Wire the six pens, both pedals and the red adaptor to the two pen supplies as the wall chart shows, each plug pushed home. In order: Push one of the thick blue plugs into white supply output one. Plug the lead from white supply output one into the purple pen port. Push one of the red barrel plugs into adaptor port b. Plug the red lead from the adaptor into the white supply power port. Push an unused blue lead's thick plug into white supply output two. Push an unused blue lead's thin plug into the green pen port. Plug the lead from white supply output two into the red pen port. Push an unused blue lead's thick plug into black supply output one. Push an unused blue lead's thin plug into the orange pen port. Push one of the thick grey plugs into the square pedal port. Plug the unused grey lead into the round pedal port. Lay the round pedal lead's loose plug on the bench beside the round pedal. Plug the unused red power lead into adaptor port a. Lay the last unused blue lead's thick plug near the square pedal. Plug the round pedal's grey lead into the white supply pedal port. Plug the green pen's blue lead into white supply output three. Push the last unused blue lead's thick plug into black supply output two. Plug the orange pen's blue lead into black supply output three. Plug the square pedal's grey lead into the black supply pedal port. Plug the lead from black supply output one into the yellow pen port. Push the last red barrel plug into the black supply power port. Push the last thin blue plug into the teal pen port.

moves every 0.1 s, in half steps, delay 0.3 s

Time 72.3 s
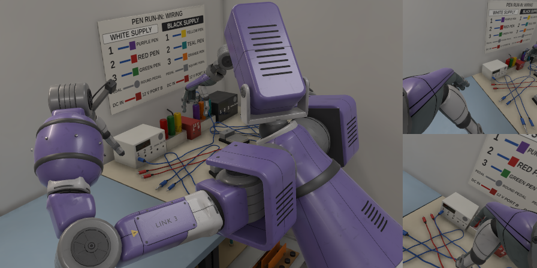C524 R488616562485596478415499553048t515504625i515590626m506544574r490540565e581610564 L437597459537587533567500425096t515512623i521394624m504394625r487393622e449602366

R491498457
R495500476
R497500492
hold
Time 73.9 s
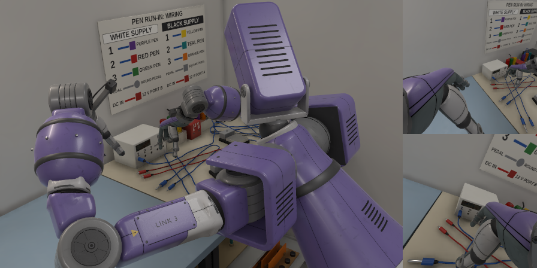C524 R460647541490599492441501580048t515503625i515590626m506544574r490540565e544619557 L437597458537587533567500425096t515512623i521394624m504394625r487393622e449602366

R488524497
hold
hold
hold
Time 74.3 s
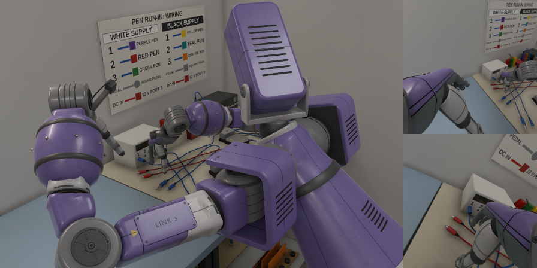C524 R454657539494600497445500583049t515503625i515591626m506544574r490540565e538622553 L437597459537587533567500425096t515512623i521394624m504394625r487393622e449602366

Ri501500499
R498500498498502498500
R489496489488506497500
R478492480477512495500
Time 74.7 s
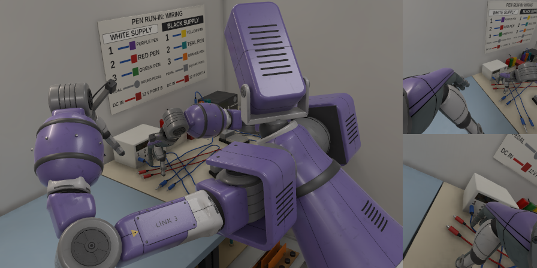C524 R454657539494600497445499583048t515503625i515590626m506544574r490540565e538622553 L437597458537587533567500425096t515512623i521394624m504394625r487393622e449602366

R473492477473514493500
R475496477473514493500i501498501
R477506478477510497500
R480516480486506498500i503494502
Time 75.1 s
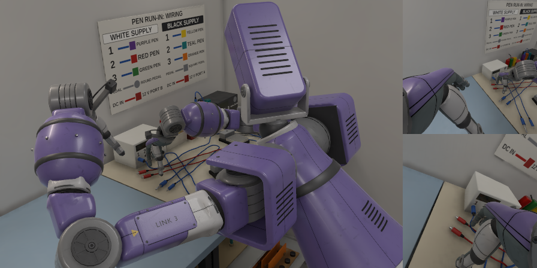C524 R451656536496599487450510586049t515504625i514592624m506544574r490540565e533622551 L438597459537587533567500425096t515512623i521394624m504394625r487393622e449602366

R486522486i503494501
R497518494i500499500
R507512487i499501500
R512504479
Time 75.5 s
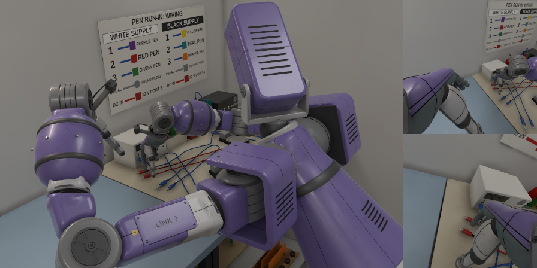C524 R447657532498596474457523587048t515504625i516590626m506544574r490540565e528623547 L437597458537587533567500425096t515512623i521394624m504394625r487393622e449602366

R515500472e502500502
R513500474e502498502
R505496489
R495490507
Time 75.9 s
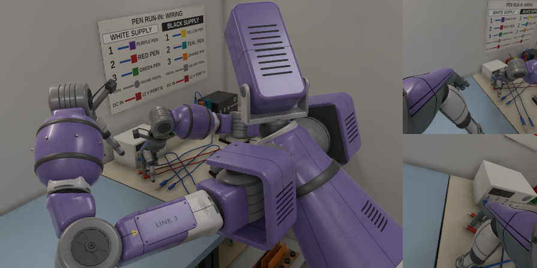C524 R448659528497596474457523587048t516504625i515590626m506544574r490540565e529625547 L437597458537587533567500425096t515512623i521394624m504394625r487393622e449602366

R492474517498500500500
R494458515
R495446513
R497444506
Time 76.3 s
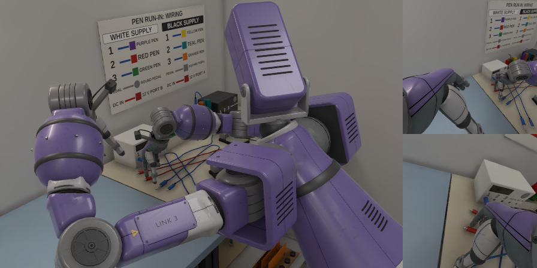C524 R449658527498596474457523587048t516504625i515590626m506544574r490540565e529623547 L437597459537587533567500425096t515512623i521394624m504394625r487393622e449602366

R498462502
hold
hold
hold
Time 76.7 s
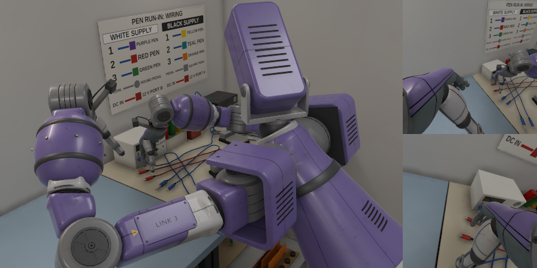C524 R448647529497596473457523587048t516504625i515590626m506544574r490540565e527618548 L437597458537587533567500425096t515512623i521394624m504394625r487393622e449602366

R504508504504500500500t500501498i500496494
R509514509508500501500t500506492i500491485
R512516513510500501500t500512483i501489483
R511516511510498503500t500510484i501491488
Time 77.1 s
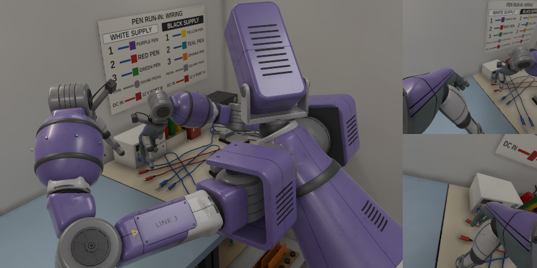C524 R448647529497596473457523587048t516504625i515590626m506544574r490540565e527618548 L437597458537587533567500425096t515512623i521394624m504394625r487393622e449602366

R511516511512500503500t501510489i502490495
R511516511512500503500t501510496i501490499
R511516511512500501500t501511499i500495500
R511518511512500501500i501495500
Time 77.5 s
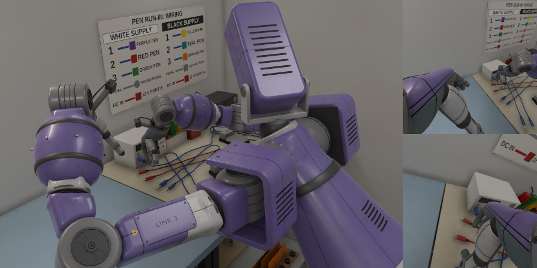C524 R450650532496598480456516588029t516516608i516576608m506544574r490540565e530620549 L437597458537587533567500425096t515512623i521394624m504394625r487393622e449602366

R511516511512500503500t499498500i500498499e513500509
R511516511512500503500t500502498i502491496m500500498r500500498
R511516511510500501500t500499500i500499500m500500501r500500501
R511516511508500501500t501503500m500500501
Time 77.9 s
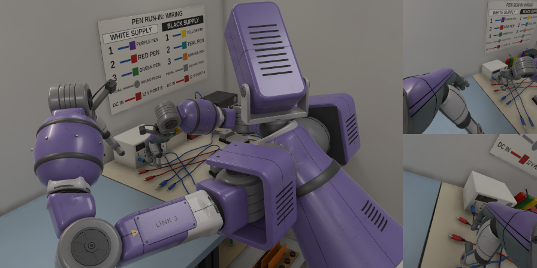C524 R452654534495599489456507589013t517527606i517567608m506544574r490540565e533621551 L437597458537587533567500425096t515512623i521394624m504394625r487393622e449602366

R507508507506498501500t501504500i500498501m500500501r500500501
Rt501511496i502490496m500500497r500500497
R500502500500500500500t500500501i500501501m499500500r501500500
Rm500500501r500500501
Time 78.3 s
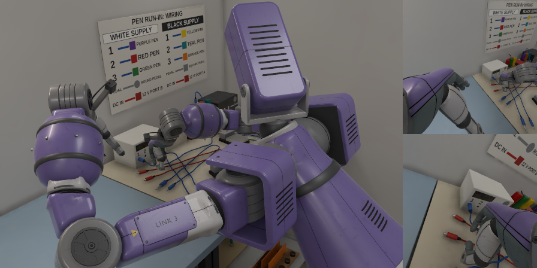C524 R455657537493600496456500590012t517527606i518565607m506544574r490540566e535622552 L437597458537587533567500425096t515512623i521394624m504394625r487393622e449602366

R496502498500498500500t500495502r500500502
R483514494500488500500
R471528489500476500500
R470534487500474500500
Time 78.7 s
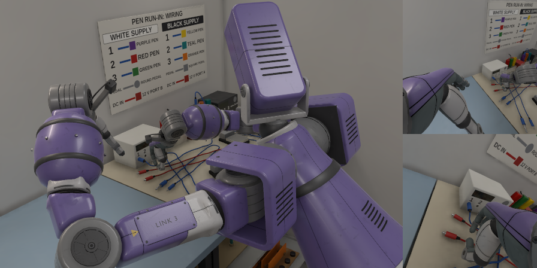C524 R455657537493600497455500589009t517529606i518564608m506543574r490540566e535622552 L437597458537587533567500425096t515512623i521394624m504394625r487393622e449602366

R479532490500480500500
R487528493
R494522497500496500500
R498516498
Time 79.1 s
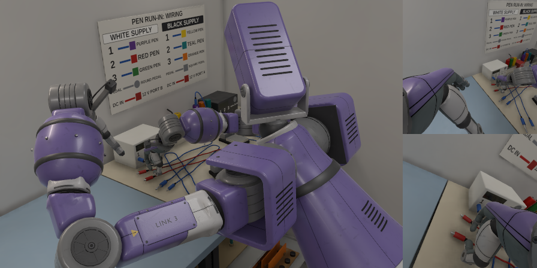C524 R450662535494600496443500582011t518529606i518565608m506544574r490540566e534624551 L437597459537587533567500425096t515512623i521394624m504394625r487393622e449602366

R498514500
hold
hold
hold
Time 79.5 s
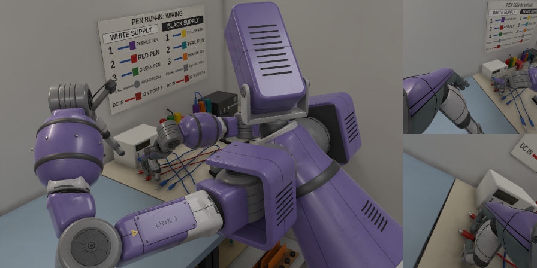C524 R448667534495600496440500580011t518529606i518565608m506544574r490540566e534626550 L437597458537587533567500425096t515512623i521394624m504394625r487393622e449602366

Rt500505500i500496500
hold
Ri500495500
Ri501496500
R500500500i501496501
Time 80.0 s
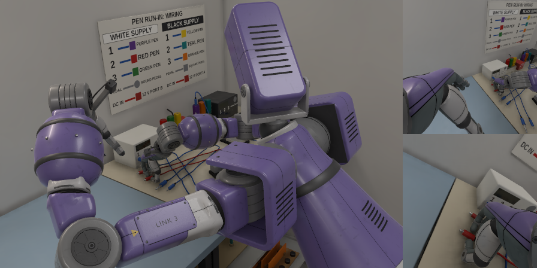C524 R448667534494600496440500580006t518532606i518562607m506543574r490540566e534626550 L437597458537587533567500425096t515512623i521394624m504394625r487393622e449602366

Rt500502501i500496501
Rt500503500i500501500
R502502498t501506496i501494496m500500499r500500499
Rt502514491i503486491m500500497r500500497
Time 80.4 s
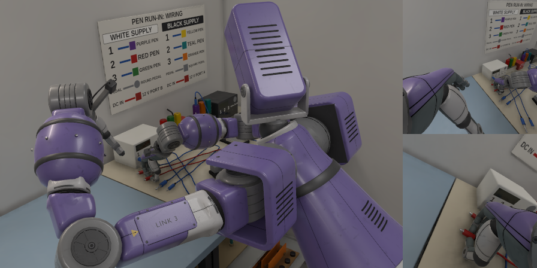C524 R448667534494600496440500580002t518534606i519558608m506544574r490540566e534626550 L437597458537587533567500425096t515512623i521394624m504394625r487393622e449602366

R500500500t502519488i504480487
Rt502518489i504482488m500500497r500500497
Rt502519489i504481488m500500497r500500497
Rm500500497
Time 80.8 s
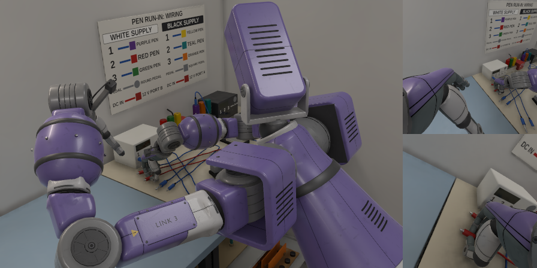C524 R448667534495600496440500580000t518536605i519557606m507544572r490540564e534627550 L437597458537587533567500425096t515512623i521394624m504394625r487393622e449602366

Rm500500497r500500497
hold
R500494500m500500497r500501497
R500484500
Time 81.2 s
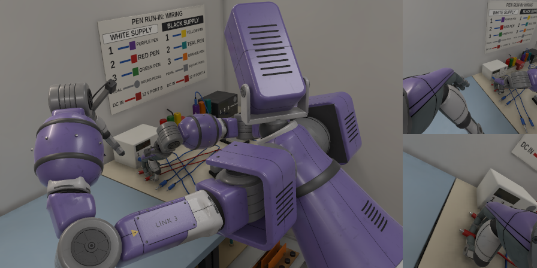C524 R448667534495600496440500580000t517537605i519556607m507544568r490540561e534626550 L437597458537587533567500425096t515512623i521394624m504394625r487393622e449602366

R500472500i504481486m500500497r500501498
R500462500
R509454511500506500500
R525448527500514500500m500501498r500501499
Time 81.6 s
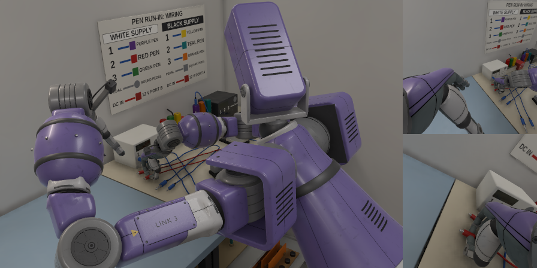C524 R448664534494600496440500580000t517537605i519556607m507544565r490541558e534625550 L437597459537587533567500425096t515512623i521394624m504394625r487393622e449602366

R546450549500524500500
R562458563500530500500e546478529
R569468572500534500500e552480530
R571472576500540500500e554484528
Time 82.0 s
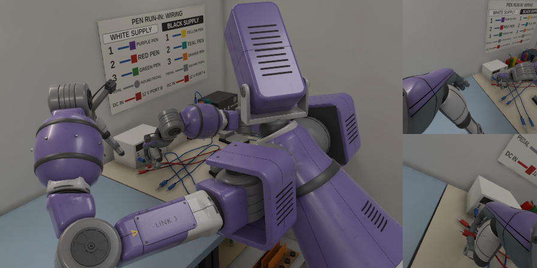C524 R453654540494600496448500585000t517537605i519556607m507545563r490542556e536621553 L437597458537587533567500425096t515512623i521394624m504394625r487393622e449602366

R571478576498542500500e551490522
R574480580500544500500e553478522
R574488580500546500500e553470520
R572494580500548500500e552464518
